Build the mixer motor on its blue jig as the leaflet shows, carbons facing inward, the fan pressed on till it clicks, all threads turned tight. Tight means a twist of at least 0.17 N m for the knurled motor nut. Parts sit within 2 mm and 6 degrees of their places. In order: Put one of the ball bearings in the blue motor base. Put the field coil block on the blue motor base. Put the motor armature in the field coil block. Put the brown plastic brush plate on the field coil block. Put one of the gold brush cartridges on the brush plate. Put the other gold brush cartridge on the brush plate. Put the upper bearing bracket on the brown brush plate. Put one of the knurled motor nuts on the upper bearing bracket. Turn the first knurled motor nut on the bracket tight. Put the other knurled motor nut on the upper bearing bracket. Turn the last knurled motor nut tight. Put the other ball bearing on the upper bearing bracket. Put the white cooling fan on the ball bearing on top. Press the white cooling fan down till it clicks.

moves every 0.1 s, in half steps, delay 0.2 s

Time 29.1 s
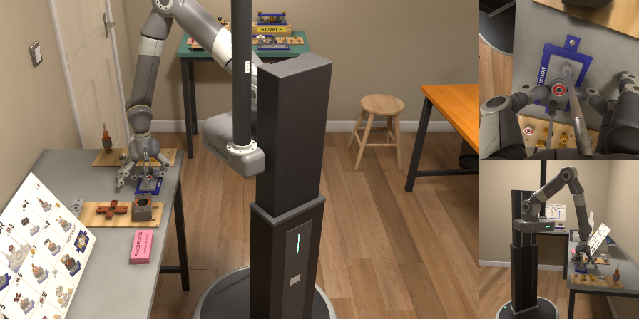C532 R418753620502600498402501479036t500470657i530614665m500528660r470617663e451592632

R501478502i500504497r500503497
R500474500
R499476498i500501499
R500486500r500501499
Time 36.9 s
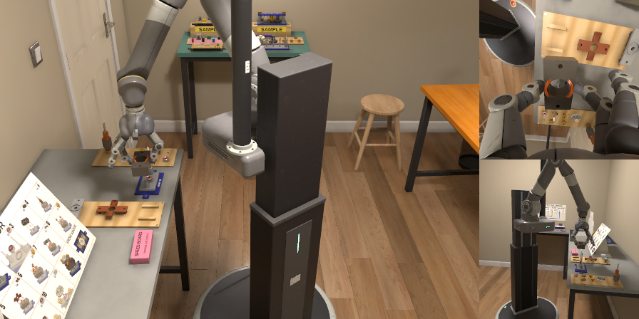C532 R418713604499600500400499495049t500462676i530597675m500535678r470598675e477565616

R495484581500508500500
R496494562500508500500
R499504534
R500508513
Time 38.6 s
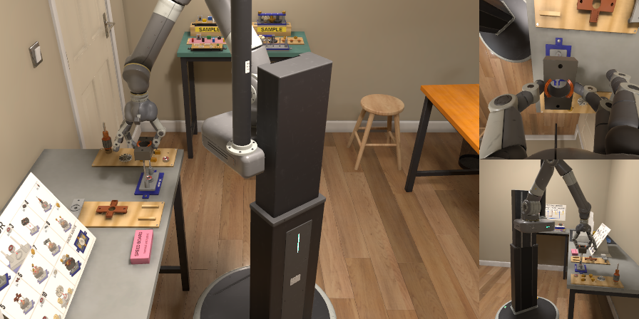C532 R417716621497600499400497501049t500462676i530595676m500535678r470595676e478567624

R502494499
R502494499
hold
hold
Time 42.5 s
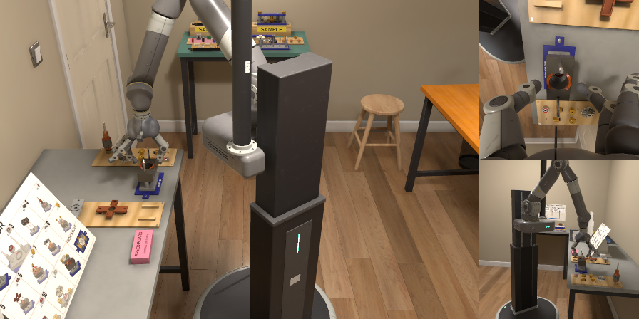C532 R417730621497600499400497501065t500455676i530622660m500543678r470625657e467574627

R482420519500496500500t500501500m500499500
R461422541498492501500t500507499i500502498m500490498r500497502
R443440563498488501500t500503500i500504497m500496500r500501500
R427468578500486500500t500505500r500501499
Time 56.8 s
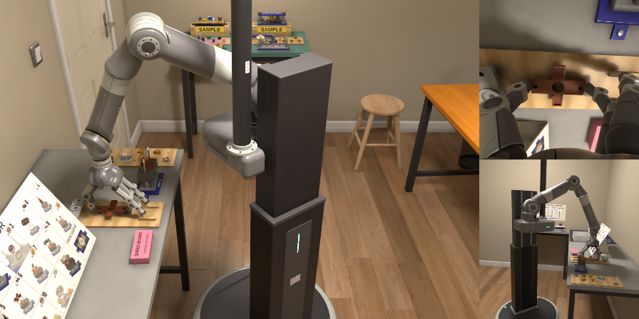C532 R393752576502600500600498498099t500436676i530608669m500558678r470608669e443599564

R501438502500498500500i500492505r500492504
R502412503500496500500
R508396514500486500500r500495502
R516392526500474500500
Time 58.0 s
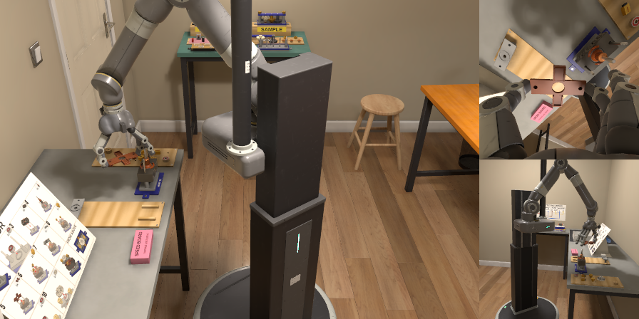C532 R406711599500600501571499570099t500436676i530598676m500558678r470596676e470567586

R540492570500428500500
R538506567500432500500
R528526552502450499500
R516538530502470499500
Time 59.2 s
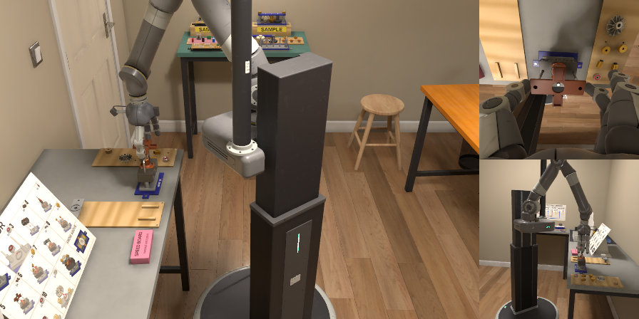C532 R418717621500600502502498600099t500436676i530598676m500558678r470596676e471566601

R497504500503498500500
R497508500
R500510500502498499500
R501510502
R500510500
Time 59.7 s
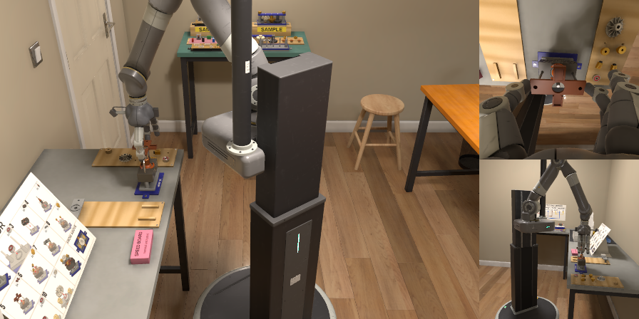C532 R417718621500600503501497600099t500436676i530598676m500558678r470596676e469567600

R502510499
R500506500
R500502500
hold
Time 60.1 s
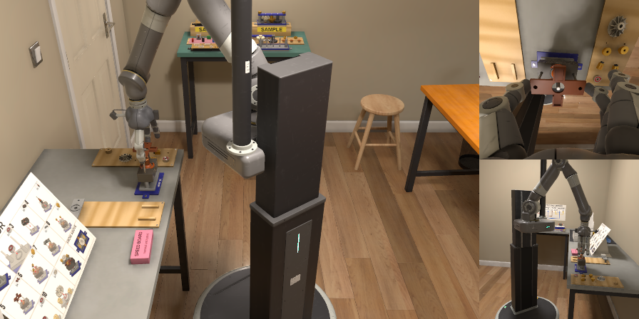C532 R418720621500600503500497600099t500436676i530598676m500558678r470596676e467568600

hold
R500516500
R501532502
R501548502
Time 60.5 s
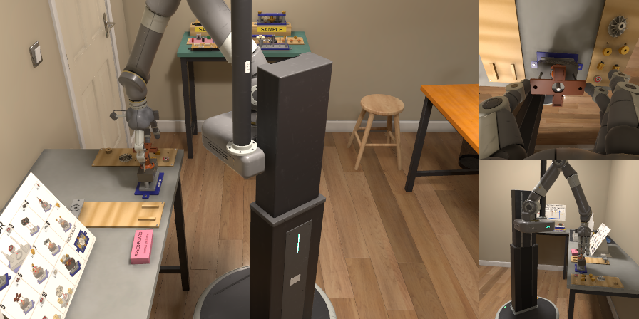C532 R418723621500600503500497600099t500436676i530598676m500558678r470596676e466569601

R500552500
R500542500
R500524500
R500510500501500502500
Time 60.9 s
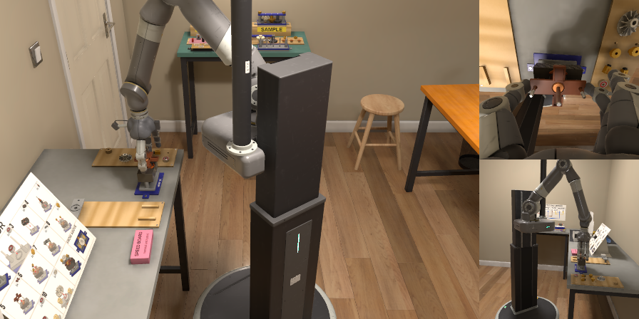C532 R418733621501600503500497600099t500436676i530598676m500558678r470596676e458575602

hold
hold
Rt500507501i500501499m500489500r500499501
Rt500502500i500500499m500496500r500499500
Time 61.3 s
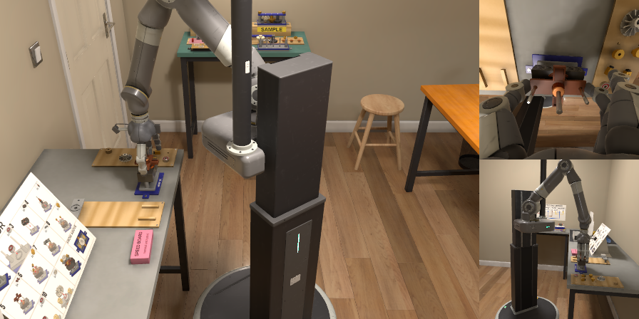C532 R417734621500600504500496600099t500436676i530598676m500558678r470596676e457576602

Rt500499500i500500501m500501500r500500499
Rt500498500i500500501m500502500r500501500
Rt500498500m500502500r500501500
Ri500498500
R500498500i500498500
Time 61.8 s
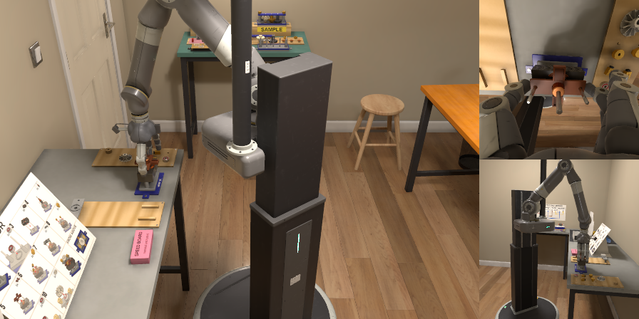C532 R417734621500600504500496600104t500434676i530597677m500560678r470596676e457576602

R500484500t500499500i500505497m500502500r500502499
R502468499t500496500i500518489m500508500r500515492
R503462500i500530480r500517490
R501468502t500498500i500525484r500516490
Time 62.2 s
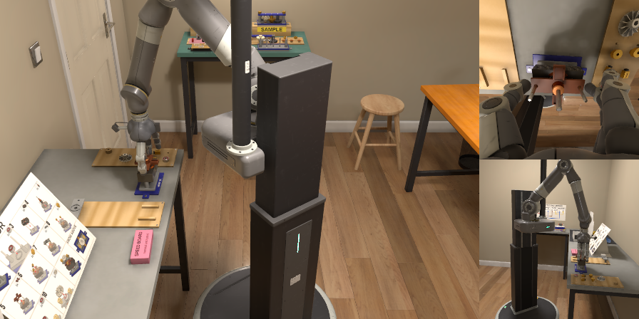C532 R418729621500600504500496600110t500432676i530598676m500565679r470604672e460573602

R500482500t500499500r500515489
Rt500499500r500512491
Rt500499500i500507494r500508493
Ri500506495r500504496
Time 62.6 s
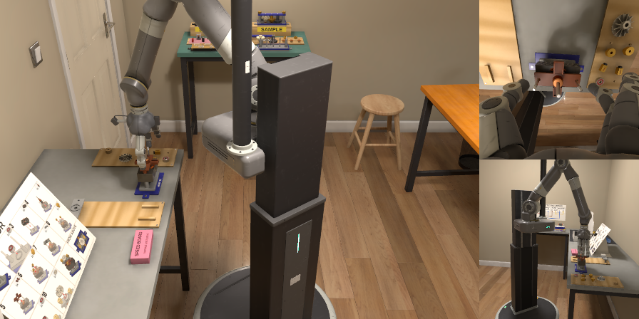C532 R418726621500600504500496600116t500429676i530618663m500568678r470620661e464571601

Rr500502498
Ri500502498
Ri500501499
Ri500501499
R500498500t500504500m500497500
R500486500t500512500m500489500
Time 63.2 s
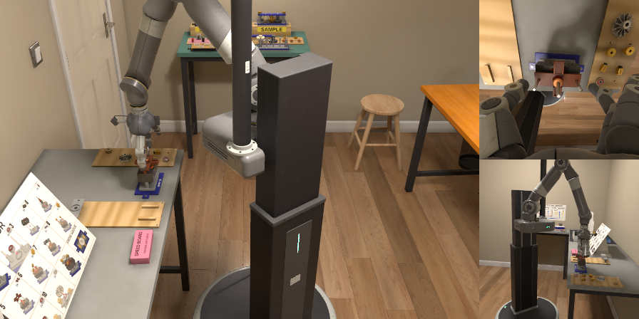C532 R418726621500600504500496600116t500429676i530623659m500568678r470624657e463571601

R500468503m500489500
R500440510498502501500t500509500m500489500
R501420520498504501500t500505500m500489500
R500428541497508500500t500504500m500489500
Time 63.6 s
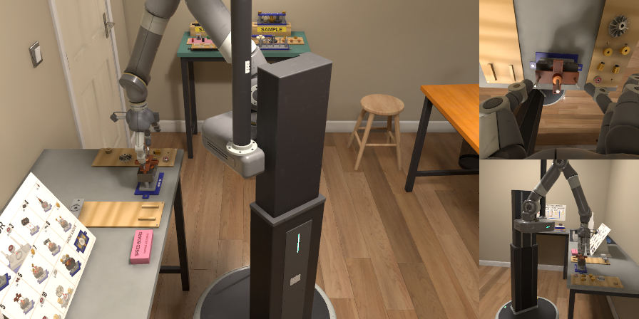C532 R417718622500600504501496600095t500440676i530623659m500557678r470624657e469567600

R497454564499512498500t500506500m500488500
R494492589499516498500t500508500m500488500
R493526600497520500500t500509500m500488500
R494556599497520500500t500511500m500488500
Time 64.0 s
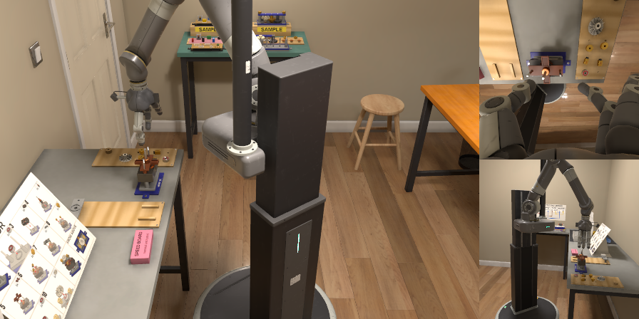C532 R417709638500600502512498599072t500446676i530623659m500542678r470624657e475564604

R497576589500518500500t500511500m500487500
R498592568500514500500t500512500m500489500
R497602548500508503500t500512500m500494500
R498598530500504503500t500512500m500497500
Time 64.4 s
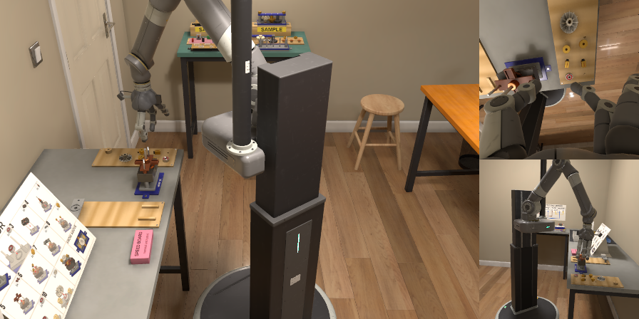C532 R416727656501600500524500597046t500459676i530623659m500528678r470624657e462575617

R498582514
R498556501501502502500t500502499i500501499m500494498r500499502
R502532499t500504500i500502498m500499500r500501500
R502516499t500503499m500498499r500500501
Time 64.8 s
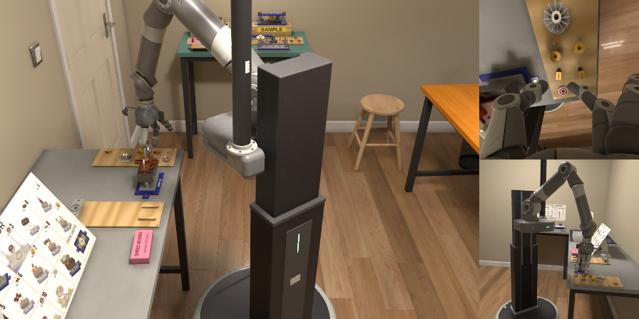C532 R416742659501600499526500597035t500467676i530623659m500525678r470624657e453587626

Rt500506499i500500499m500495499r500496503
Rt500501500i500502498m500501500r500499500
Rt500502499i500502498m500497499r500499500
Rt500501501i500505496m500504501r500503498
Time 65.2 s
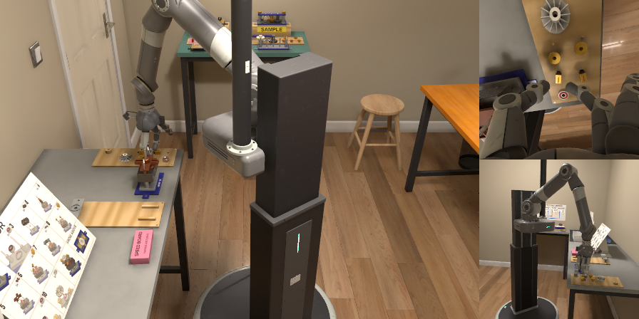C532 R416744659500600500526500597027t500471675i530620661m500522677r470622659e452588627

hold
Ri500505496
Ri500502498
Rt500504500m500496500
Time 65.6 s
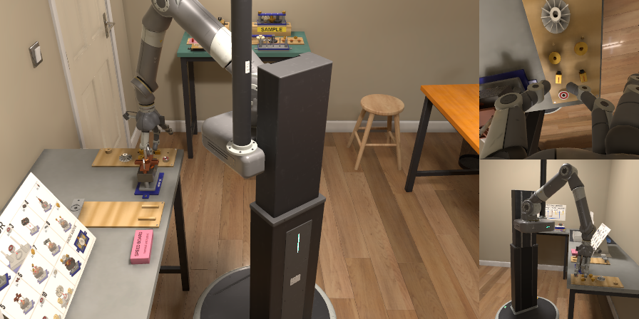C532 R416744659500600500526500597030t500472676i530624658m500525678r470625657e452588627

R500508500t500506500m500495500
R500518500m500495500
R500532500t500506500m500495500
R502540499t500506500m500495500
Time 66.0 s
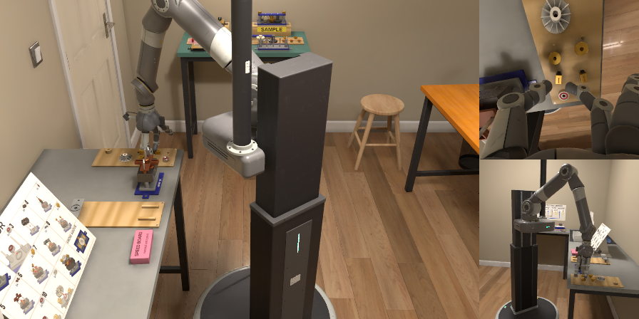C532 R416746659500600500526500597021t500476676i530622659m500521678r470625657e451590627

R500532500t500506500m500495500
R501518502t500506500m500495500
R501508502t500501500m500499500
Rt500503499i500502498m500495498r500499501
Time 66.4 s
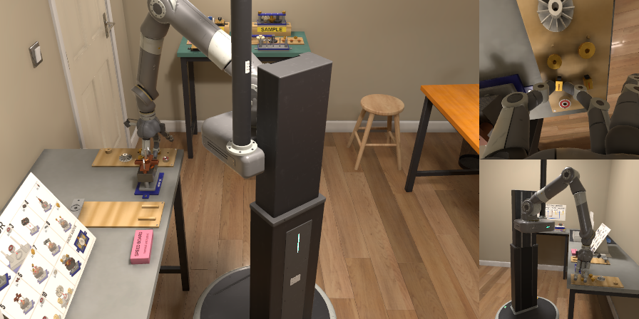C532 R416753659500600500526500597011t500482676i530622659m500517679r470625657e448595630

Rt500504498i500498502m500492497r500495504
Ri500494505m500492497r500492507
Rt500505498i500493506m500492497r500492506
Ri500493505r500492506
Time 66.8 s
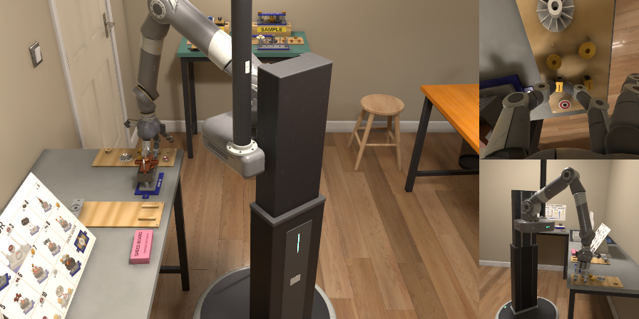C532 R416753659500600500526500597010t500482676i530619662m500516678r470620661e448595630

Rr500493505
R500500500i500497502r500492505
R500490500i500494504r500492505
R502472499
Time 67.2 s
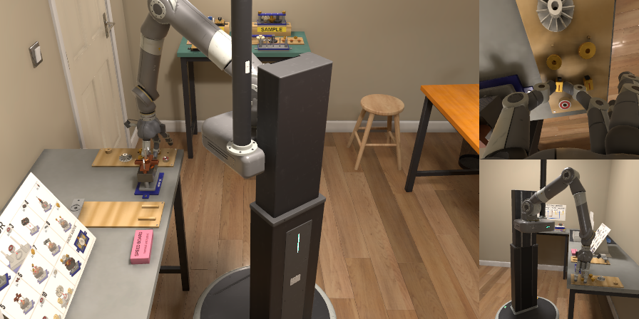C532 R416753659500600500526500597010t500483676i530612667m500516678r470611668e448595630

R502444493500498500500r500494504
R504422486500496500500e539440472
R509408470500494500500e547430460
R511404453502492499500e553428445
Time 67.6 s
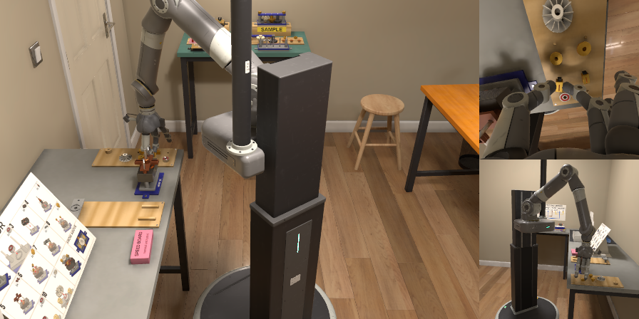C532 R416741657499600500524500597010t500483676i530607671m500516678r470603673e454586626

R514408440502488499500e557432437
R518414429499486498500
R519422421499486498500
R519434418500484497500
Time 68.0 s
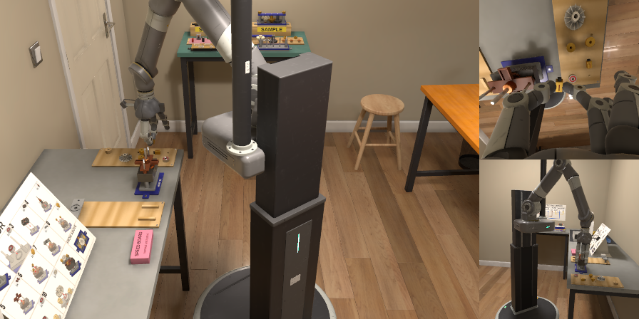C532 R420719642499600501515499599010t500483676i530607671m500516678r470602673e467570613

R519456418500484497500
R517482425500486497500
R514520443499490498500
R509552460499492498500
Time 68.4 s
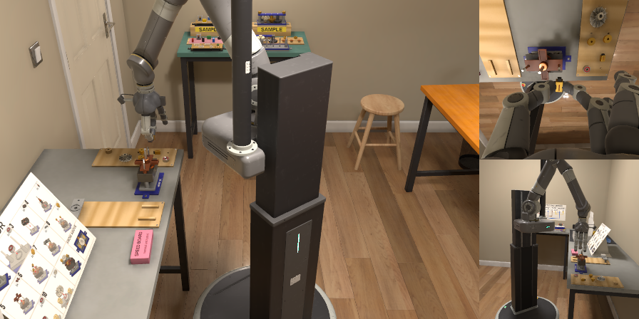C532 R424711625500600502504498600010t500483676i530607671m500516678r470602673e478562602

R506564475
R501556489500498500500
R502540499
R501524502
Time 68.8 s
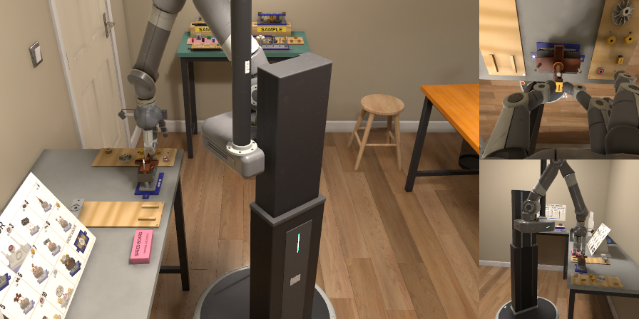C532 R425724621501600502501498600010t500483676i530607671m500516678r470602673e469567602

R500510500
hold
hold
hold
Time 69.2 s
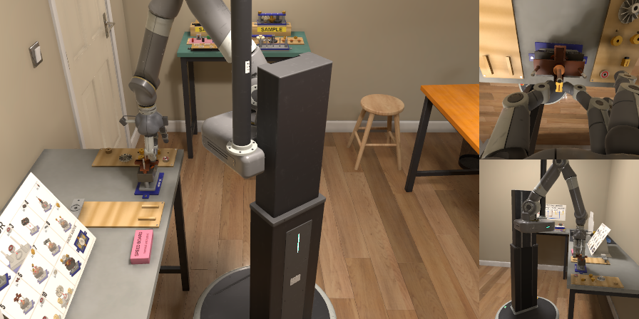C532 R425726621500600502501498600010t500483676i530607671m500516678r470602673e466569603

hold
R500502500
R500504500498502501500
R500506500
R500508500
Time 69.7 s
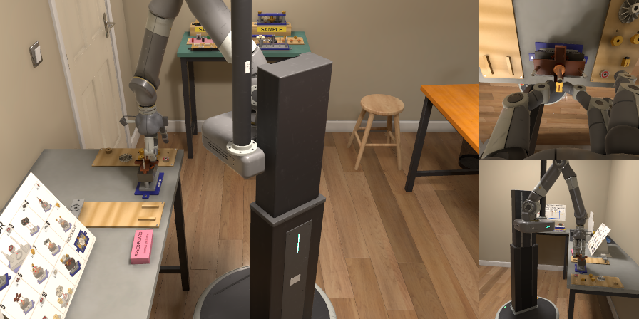C532 R425727621500600501502499600010t500483676i530607671m500516678r470602673e466569603

R500508500
R500510500
R500510500
hold
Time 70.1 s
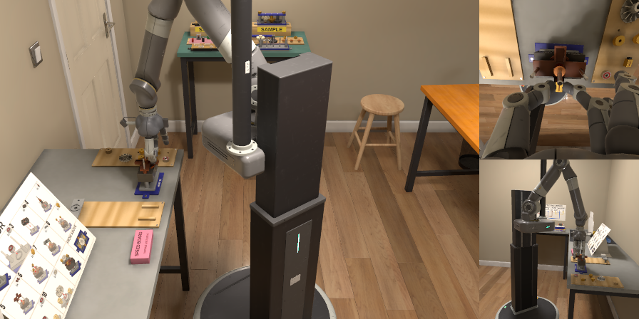C532 R425729621500600501502499600010t500483676i530607671m500516678r470602673e465570604

hold
Ri500499501r500501499
Rt500502499i500499500m500497499
Rt500499500i500500499m500501500r500500501
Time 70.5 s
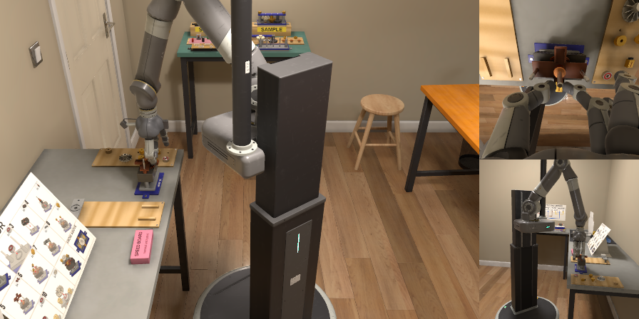C532 R425729621500600501502499600010t500482676i530606671m500516678r470602673e464571604

Rt500498500i500501499m500502500
Rt500497500m500503500r500499501
Rt500496500i500501500m500504500
Rt500492500i500506496m500508500r500506496
Ri500511492r500509494
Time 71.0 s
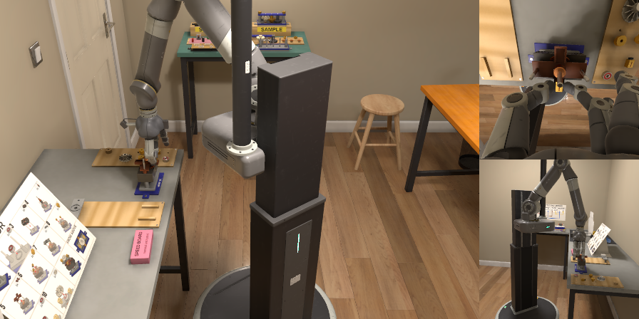C532 R425729621500600501502499600015t500480676i530607670m500518678r470602674e464571604

Ri500513490r500517488
Ri500511491r500515489
Ri500507494r500510492
R500490500t500499500i500505496r500506494
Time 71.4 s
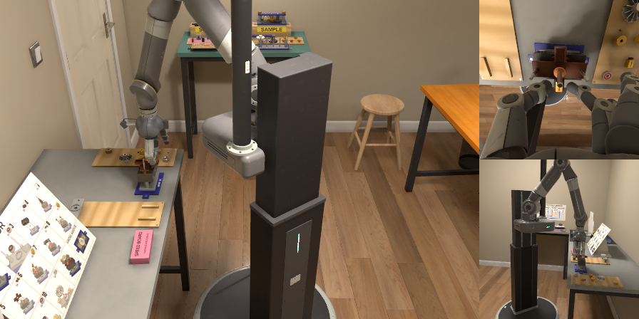C532 R425729621500600501502499600029t500473676i530620661m500525678r470617663e464571604

R500478500r500504496
R501454502
R501430507r500502498
R499426521
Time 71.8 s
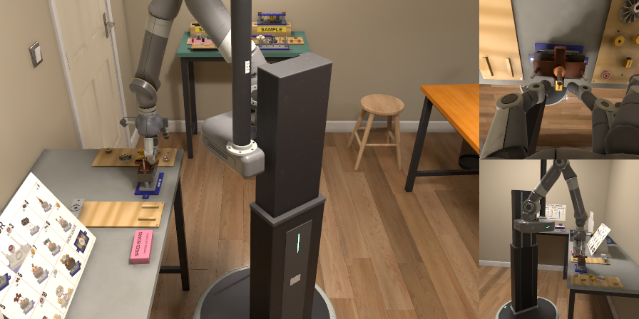C532 R425724621499600501502499600030t500472676i530625657m500526678r470623658e469568603

R495438539499498498500
R490470561499496498500
R488504581499494498500r500501500
R488536591
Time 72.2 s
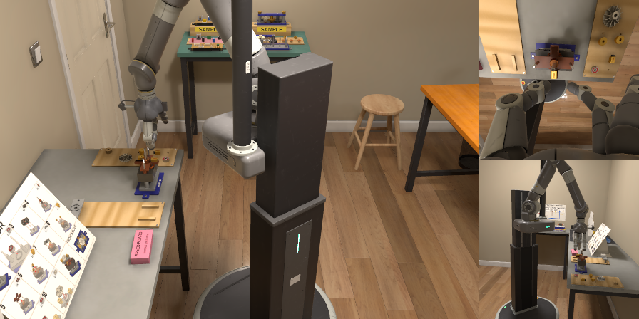C532 R424711627499600501501499600030t500472676i530625657m500526678r470624657e478563604

R488556594500496500500
R487564592501494502500
R487566590501494502500
R488568588500496500500
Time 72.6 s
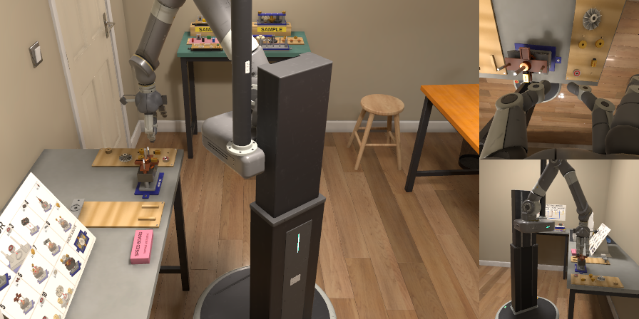C532 R421722650500600500496500600030t500472676i530625657m500526678r470625657e467571617

R489568586501496502500
R490564574
R492556557501498502500
R495542535501498502500
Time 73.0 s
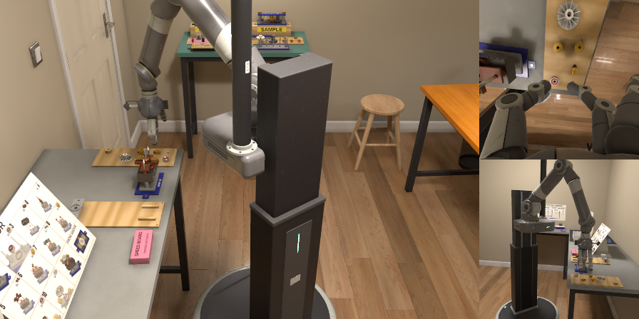C532 R419735666501600500493500600030t500472676i530625657m500526678r470625657e459585633

R497528515
R501514504
R500504500
hold
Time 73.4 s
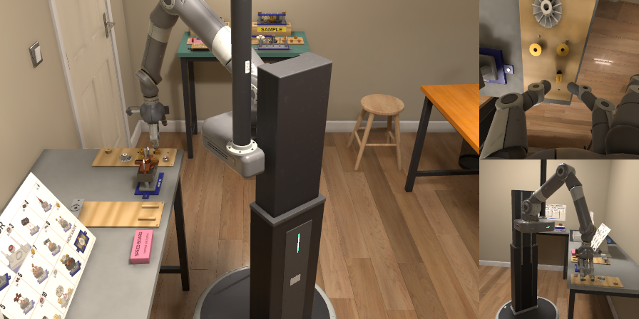C532 R418744673500600500492500600030t500472676i530625657m500526678r470625657e456591638

hold
hold
R500508500t500505500m500495500
R500518500
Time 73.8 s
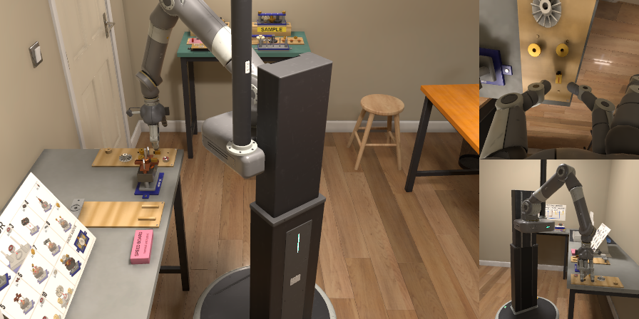C532 R418744673500600500492500600030t500472676i530625657m500526678r470625657e456591638

R500532500t500505500m500495500
R500540500t500505500m500495500
R500532500t500505500m500495500
R502520499t500505500m500495500
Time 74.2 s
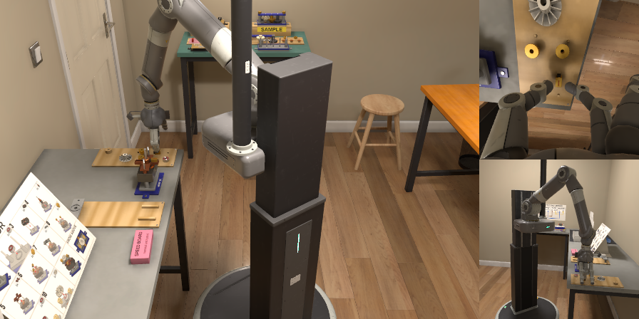C532 R418750673500600500492500600019t500478676i530625657m500520678r470625657e454595640

R500508500t500505500m500494500
Rt500505500m500494500
R501502502t500502499m500496498
Rt500504498i500496503m500493497r500496503
